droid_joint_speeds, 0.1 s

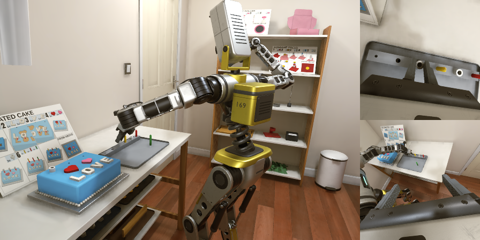R joints 96 93 -45 117 -43 86 -13, 303 -279 486, 40 67 -62, 83 -55 -5, 110. L joints 52 52 -67 95 -143 73 73, 539 322 63, 47 24 -85, 44 -90 -1, 20. Torso joints 420. Base. Camera -621 931 527, 71 -65 -26, -67 -74 4

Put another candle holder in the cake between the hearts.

[0.00, 0.00, 0.01, 0.01, 0.00, 0.00, 0.01, 0.00, 0.03, 0.37, 0.13, 0.31, 0.20, 0.09, -0.04, 1.00, 0.000, 0.000, 0.000, 0.00]
